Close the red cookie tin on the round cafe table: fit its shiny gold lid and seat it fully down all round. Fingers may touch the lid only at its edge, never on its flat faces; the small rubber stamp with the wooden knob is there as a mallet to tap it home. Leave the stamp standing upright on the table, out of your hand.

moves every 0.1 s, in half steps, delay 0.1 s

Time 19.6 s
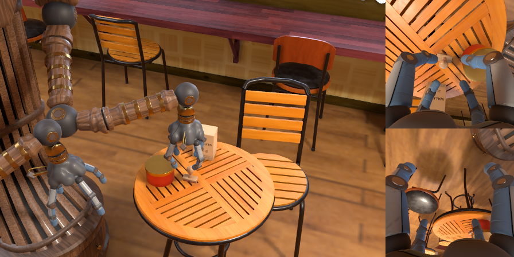C537 R406777519521598497560490579195t500390679i609500679m500609679r391500679e309733464 L497774569499600500423500437079t500549678i550500679m500450678r450500678e394718551

L512514499498508499500t500489500i489500500m500511500r511500500
L502504501t500499500i499500500m500501500r501500500
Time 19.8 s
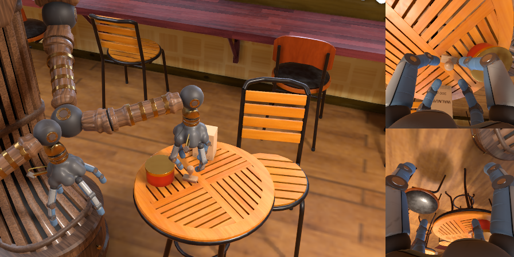C537 R406777519521598497560490579195t500390679i609500679m500609679r391500679e309733464 L499777569499600500420499440065t500542679i543500679m500457679r457500679e398718552

Lt500496499i493500498m500506498r506500498
L499500502t500498500i498500500m500502500r501500500
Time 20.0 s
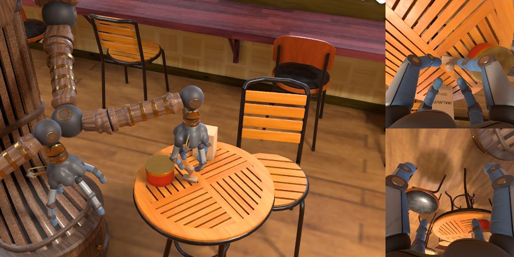C537 R406777519521598497560490579195t500390679i609500679m500609679r391500679e309733464 L499777569500600500419499441061t500540679i541500679m500459679r459500678e398718552

Li496500501m500504501r503500501
Lt500498501i498500501r502500501
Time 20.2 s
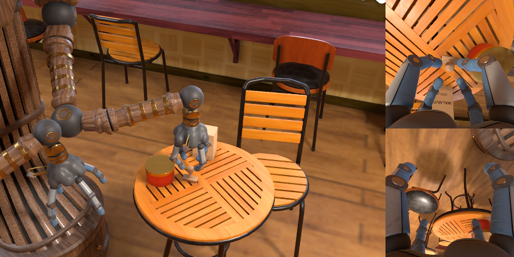C537 R406777519521598497560490579195t500390679i609500679m500609679r391500679e309733464 L499777569500600499419499441055t500537678i538500678m500462678r461500678e398719552

Li497500500m500503500r504500500
L499502502t500494498i492500497m500508497r508500497
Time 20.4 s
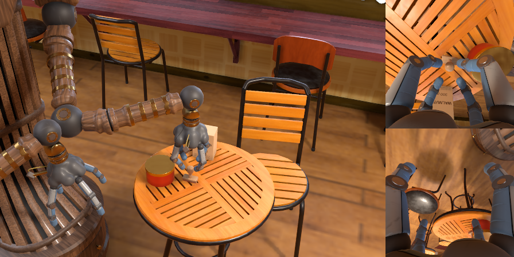C537 R406777519521598497560490579195t500390679i609500679m500609679r391500679e309733464 L499777569500600499419499441054t500536679i537500679m500463679r462500679e397719552

L501516503t500497500i497500500m500503500r504500500
L501532503t500494498i491500497m500509497r508500497
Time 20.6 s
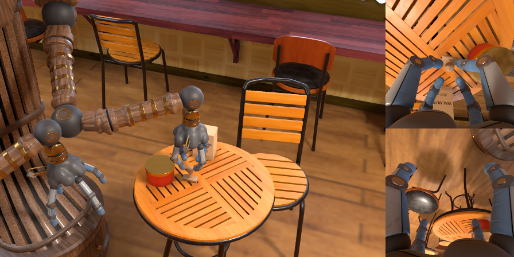C537 R406777519521598497560490579195t500390679i609500679m500609679r391500679e309733464 L499778569500600499419499441047t500533678i533500678m500467678r467500677e397719552

L502536501t500501501i501500501m500499501r498500501
L500528500t500497501i497500501m500503501r502500501
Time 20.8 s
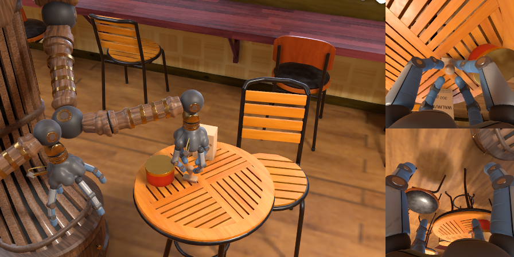C537 R406777519521598497560490579195t500390679i609500679m500609679r391500679e309733464 L500782569500600500420499441042t500531678i530500677m500470677r469500677e397720553

L499516502
Lt500497500m500503501
